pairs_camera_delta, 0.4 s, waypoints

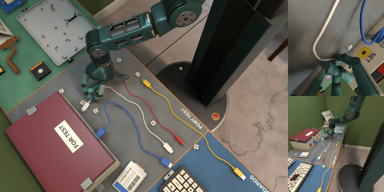R -194 2 840, -36 79 49, -42 33 -84, 13, tips 0 30 106, 5 3 151, -6 4 152. Base. Camera 1594, -3 -34 -94

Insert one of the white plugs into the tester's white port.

position x=+18 y=-22 z=+11 rotation rx=+0.6 ry=+1.6 rz=+2.2 grip=+5 thumb thumb_x=+0 thumb_y=+0 thumb_z=+0 index index_x=-12 index_y=-7 index_z=-8 middle middle_x=+19 middle_y=-11 middle_z=-12 | base forward=+0 left=+0 turn_left=+0.0
